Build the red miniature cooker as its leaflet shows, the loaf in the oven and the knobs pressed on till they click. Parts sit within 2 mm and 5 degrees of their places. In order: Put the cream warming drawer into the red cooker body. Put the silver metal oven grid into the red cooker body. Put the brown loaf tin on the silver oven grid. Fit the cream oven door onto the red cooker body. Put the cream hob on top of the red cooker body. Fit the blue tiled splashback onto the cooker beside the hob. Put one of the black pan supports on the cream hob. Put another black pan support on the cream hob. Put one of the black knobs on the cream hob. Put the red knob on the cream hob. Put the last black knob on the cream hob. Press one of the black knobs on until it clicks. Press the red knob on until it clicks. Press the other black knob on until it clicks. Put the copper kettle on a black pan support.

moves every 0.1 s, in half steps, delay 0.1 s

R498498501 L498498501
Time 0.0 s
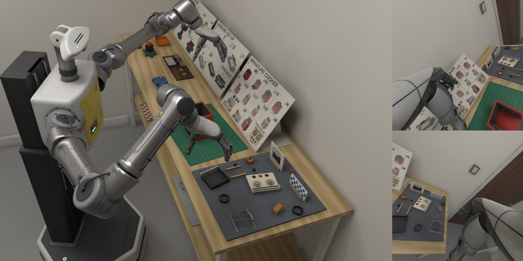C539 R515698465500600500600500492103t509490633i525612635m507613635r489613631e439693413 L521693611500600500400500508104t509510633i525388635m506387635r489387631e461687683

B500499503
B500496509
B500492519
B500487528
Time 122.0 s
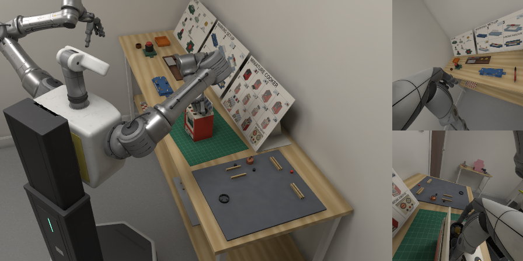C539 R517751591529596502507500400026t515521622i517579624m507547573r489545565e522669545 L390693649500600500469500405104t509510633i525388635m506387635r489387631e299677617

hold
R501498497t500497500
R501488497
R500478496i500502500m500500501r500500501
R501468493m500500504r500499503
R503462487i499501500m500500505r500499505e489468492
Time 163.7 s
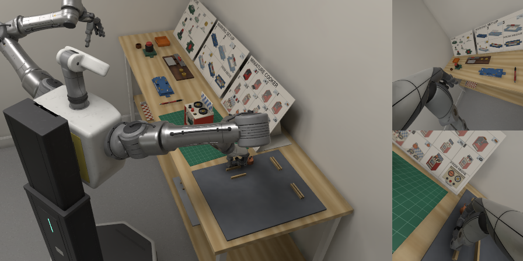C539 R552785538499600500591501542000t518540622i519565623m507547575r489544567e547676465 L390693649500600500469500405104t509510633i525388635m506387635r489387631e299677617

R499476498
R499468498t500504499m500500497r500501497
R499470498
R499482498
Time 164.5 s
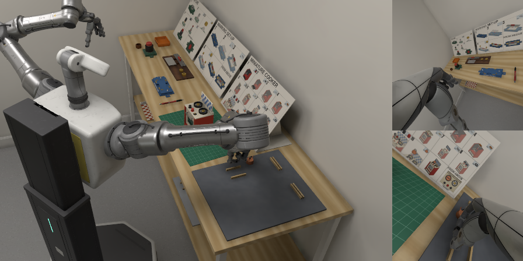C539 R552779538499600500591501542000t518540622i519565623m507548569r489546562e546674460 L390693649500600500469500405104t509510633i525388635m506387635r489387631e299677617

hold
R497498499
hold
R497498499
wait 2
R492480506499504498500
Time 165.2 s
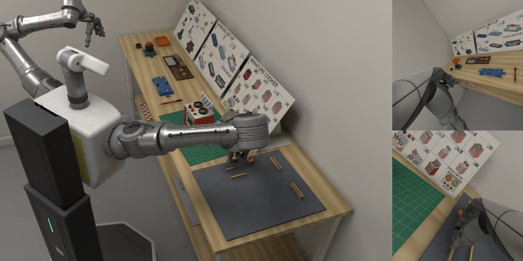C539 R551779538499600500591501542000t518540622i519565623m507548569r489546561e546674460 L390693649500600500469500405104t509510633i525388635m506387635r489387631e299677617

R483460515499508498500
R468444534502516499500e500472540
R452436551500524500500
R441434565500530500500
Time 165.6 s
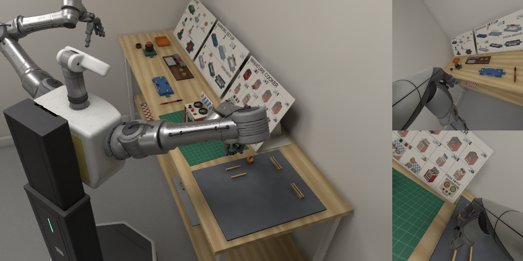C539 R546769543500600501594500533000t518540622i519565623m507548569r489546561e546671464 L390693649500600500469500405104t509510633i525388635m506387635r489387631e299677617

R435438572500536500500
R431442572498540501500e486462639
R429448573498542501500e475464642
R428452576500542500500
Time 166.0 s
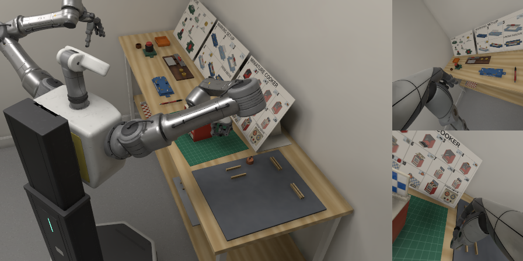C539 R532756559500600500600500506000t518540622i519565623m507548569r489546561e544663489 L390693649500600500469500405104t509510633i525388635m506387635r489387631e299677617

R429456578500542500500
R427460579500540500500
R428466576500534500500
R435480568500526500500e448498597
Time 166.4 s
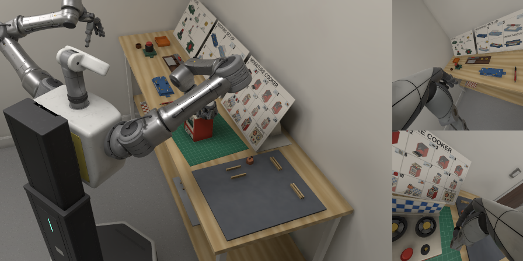C539 R516747576501600500597500475000t518540622i519565623m507548569r489546561e535658516 L390693649500600500469500405104t509510633i525388635m506387635r489387631e299677617

R446494558500520500500
R465506537501512502500
R483516515501504502500
R495512503
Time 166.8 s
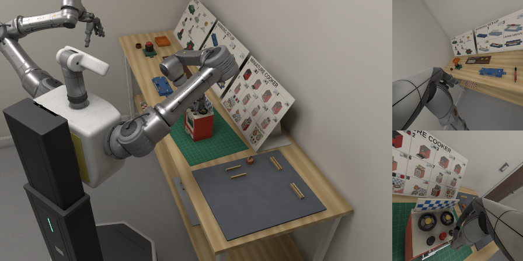C539 R506747587501600500593499462000t518540622i519565623m507548569r489546561e526659533 L389693650500600500469500405104t509510633i525388635m506387635r489387631e299677617

hold
hold
hold
R503502496
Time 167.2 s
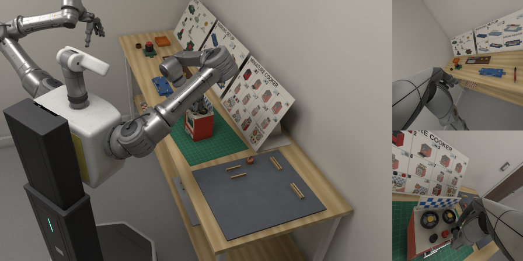C539 R506748587500600500593500463000t518540622i519565623m507548569r489546561e526660535 L390693649500600500469500405104t509510633i525388635m506387635r489387631e299677617

R502504495
R502506495
R501510497
R501512497
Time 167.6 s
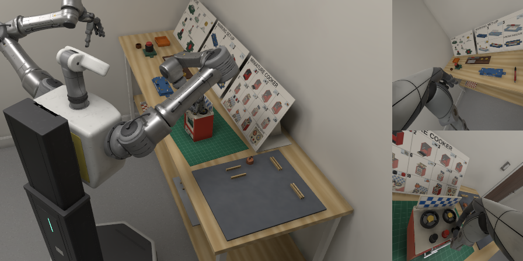C539 R506749587500600500593500463000t518540622i519565623m507548569r489546561e526660535 L390693649500600500469500405104t509510633i525388635m506387635r489387631e299677617

R501510497
hold
hold
hold
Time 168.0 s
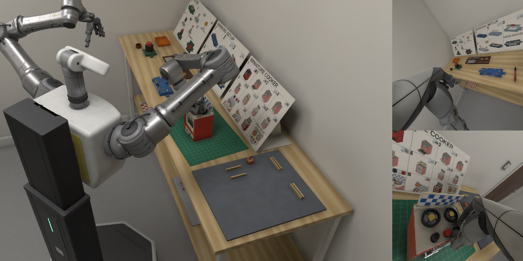C539 R506751587500600500593500463000t518540622i519565623m507548569r489546561e526662536 L390693649500600500469500405104t509510633i525388635m506387635r489387631e299677617

R501500497500502500500t500502499i500497499
Rt500499500i500499500
Ri500501500
hold
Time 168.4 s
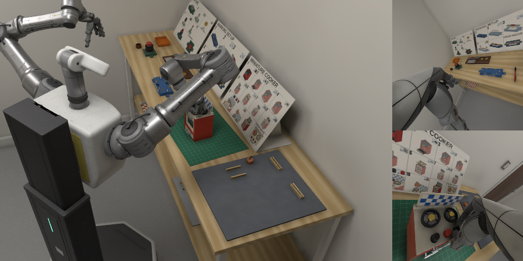C539 R506751587500600500592500462001t518539622i519565623m507548569r489546561e526662536 L390693649500600500469500405104t509510633i525388635m506387635r489387631e299677617

Rt500499500i500502500
hold
Rt499495500i499504500
Rt499495500m500500502r500499502
Rt499495500i499502500m500499506r500499505
Ri500499500m500499508r500499506
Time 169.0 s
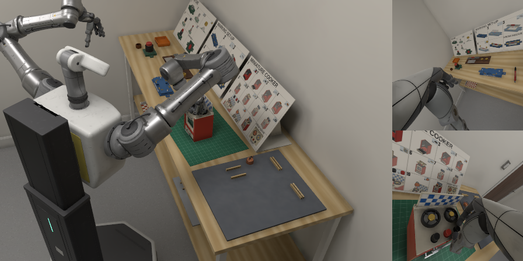C539 R506751587500600500592500462008t517534622i518570623m507548570r489545562e526662536 L390693649500600500469500405104t509510633i525388635m506387635r489387631e299677617

R499492498t500499500r500499505
R499484498
R500476496500496500500m500500502r500499503
R500472496499492498500m500500502
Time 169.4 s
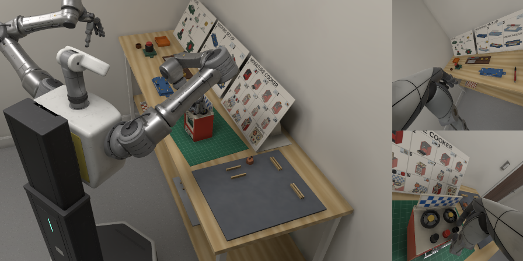C539 R506749587500600500593500462009t517533622i518569624m507547577r490544568e526661535 L390693649500600500469500405104t509510633i525388635m506387635r489387631e299677617

R501474497500486496500m500500502r500500502
R499478498499476494500
R498482496499474494500r500500501
R498488496497482495500
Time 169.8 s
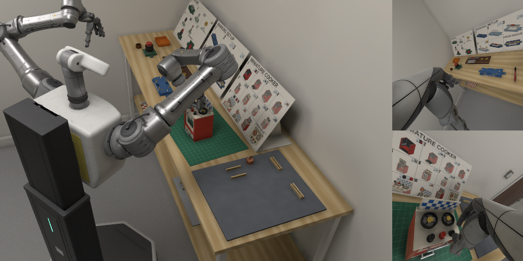C539 R506744587504600499597496476009t517533622i518569624m507547579r489543571e525657533 L390693649500600500469500405104t509510633i525388635m506387635r489387631e299677617

R501494497498490496500m500500501
hold
hold
hold
R498498496
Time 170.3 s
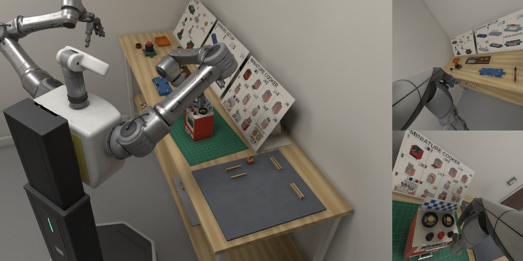C539 R506743587506600499598494482009t517533622i518569624m507546580r490543571e525656532 L390693649500600500469500405104t509510633i525388635m506387635r489387631e299677617

hold
R500498496
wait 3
Rt500502500i500504501m500500501
Rt503518502i498526506m499501515r500499507
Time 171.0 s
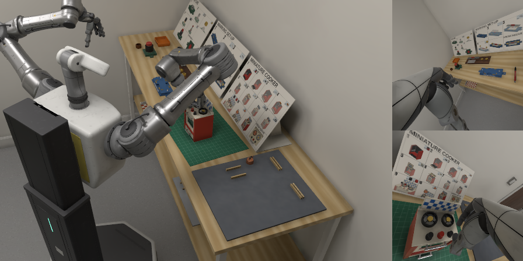C539 R506743587506600499598494482009t517533622i518569624m507546580r490543571e525655532 L390693649500600500469500405104t509510633i525388635m506387635r489387631e299677617

Rt508546497i503558501m497532549r498509536
Rt511561485i509573485m497589548r494553558
Rt510551479i508554479m499610516r492601535
Ri508525484m501583485r494599500
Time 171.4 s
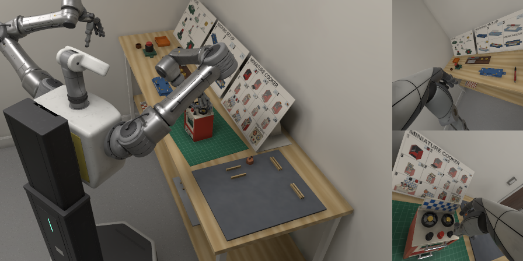C539 R506743587506600499598494482007t521561625i518611630m505558616r489544594e525655532 L390693649500600500469500405104t509510633i525388635m506387635r489387631e299677617

Rt503513489i504509491r498560479
Rt501504496i502501500m500507494
Rt499495500i494477518m499477514r500494505
Rt497479498i490440531m499427517r502450520
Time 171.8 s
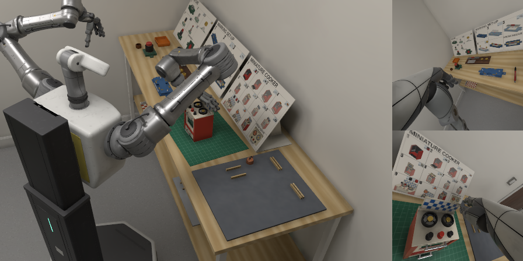C539 R506743587506600499598494482037t530602604i528652608m505659616r482652611e525655532 L390693649500600500469500405104t509510633i525388635m506387635r489387631e299677617

Rt494459490i492414523m501396482r506405498
Rt494455484i497425507m503416451r507407457
Rt496469484i500458498m502461450r505445442
Ri501482497
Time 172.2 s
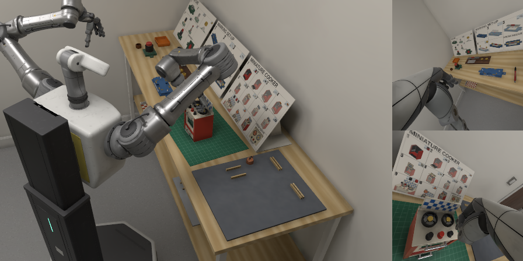C539 R506743587506600499598494482000t524563600i517574639m505555607r487558611e525655532 L390693649500600500469500405104t509510633i525388635m506387635r489387631e299677617

Rt499494495
Rt500496498i501495499m500500497
R500500496501494497500r500500499
R500500496500484496500i500496499
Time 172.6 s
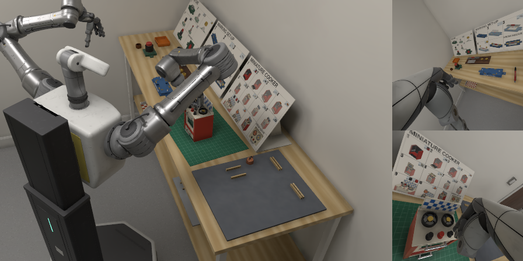C539 R506743587506600499598494482000t523549587i518556636m506547581r489544572e525655532 L390693649500600500469500405104t509510633i525388635m506387635r489387631e299677617

R498500496499476494500
R498500496501470493500
R500502496501468493500e498488492
R502502495500468491500
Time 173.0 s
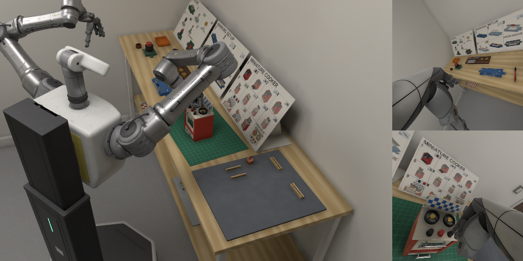C539 R506743587511599500599489499000t522548587i519551634m506547580r489544571e525654531 L390693649500600500469500405104t509510633i525388635m506387635r489387631e299677617

R502500495501472493500
R500500496502478495500
R500506496502486495500
R500516496
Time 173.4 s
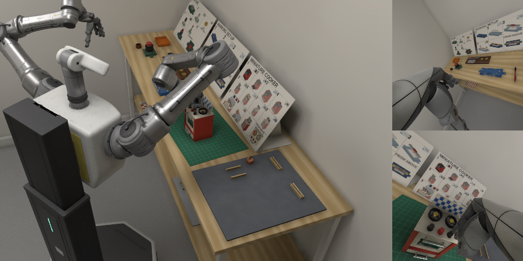C539 R506744586516599503597484520000t522548587i519551634m506547580r489544571e525652529 L390693649500600500469500405104t509510633i525388635m506387635r489387631e299677617

R501520497
R501520497
R500520496
R501522497
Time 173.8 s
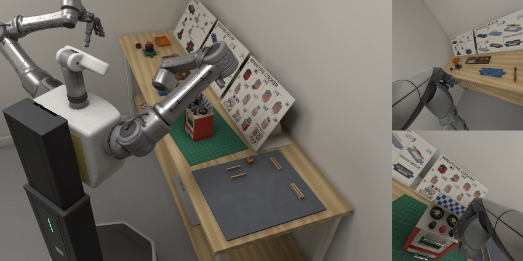C539 R506746586517598505596482522000t522548587i519551634m506547580r489544571e525653530 L389693649500600500469500405104t509510633i525388635m506387635r489387631e299677617

R501524497
Ri500501500
R501518497
R503504496i500502501
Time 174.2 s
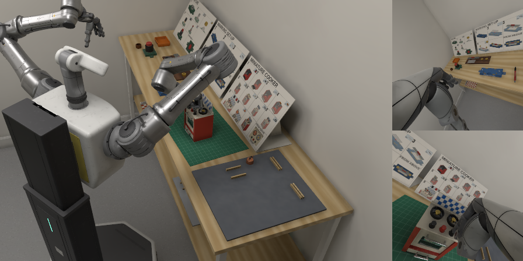C539 R506746586518598505596481522000t522548587i519552634m506547580r489544571e525653531 L389693649500600500469500405104t509510633i525388635m506387635r489387631e299677618

R501492497i500501500
R501484497i499503501
R500484496i499502501
Ri500502501
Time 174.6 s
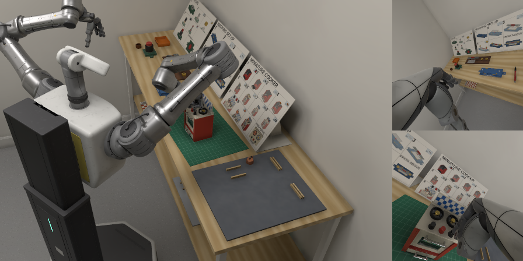C539 R506745586517598504596483522000t522548587i519550634m506547580r489544571e525652529 L390693650500600500469500405104t509510633i525388635m506387635r489387631e299677617

Ri500499500
hold
hold
hold
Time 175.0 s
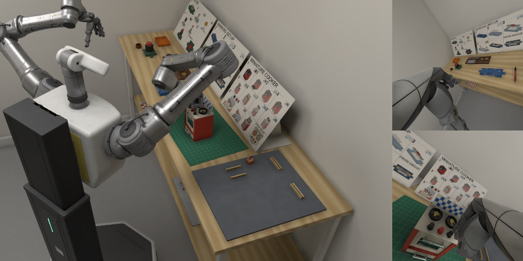C539 R506744586517598504596483522000t522548587i519551634m506547580r489544571e525652529 L390693649500600500469500405104t509510633i525388635m506387635r489387631e299677617

hold
R501498497
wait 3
R501510497
R500520496
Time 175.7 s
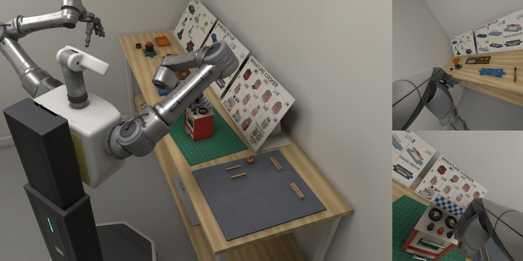C539 R506744586517598504596483522000t522548587i519551634m506547580r489544571e525652528 L390693649500600500469500405104t509510633i525388635m506387635r489387631e299677617

R500522496
R500520496
R500522496499498503500
R503526496
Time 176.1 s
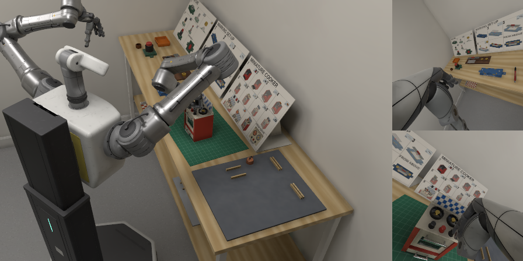C539 R506746586517598505596482522000t522548587i519552635m506547580r489544571e525653530 L389693649500600500469500405104t509510633i525388635m506387635r489387631e299677617

hold
R503526496496500502500
R501514497
R500500496
